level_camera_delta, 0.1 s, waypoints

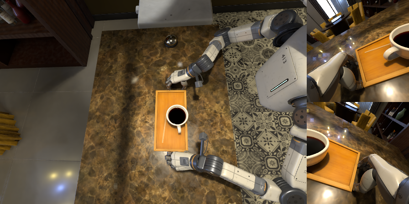R 38 822 357, -8 97 -21, -99 -5 14, 55, tips 9 12 124, 18 82 125, 4 82 126, -12 82 121, -27 84 109. L 30 822 27, -6 98 21, 100 5 6, 53, tips 10 -13 124, 18 -81 125, 4 -81 125, -12 -82 122, -27 -84 109. Camera 1739, -10 94 33, 99 10 0

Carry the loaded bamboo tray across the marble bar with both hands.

R501508488498497500499t508501501i503499500m500500500r500500500l500500500 L501502510503501500499t506501501i503500500m500500500r500500500l500499500
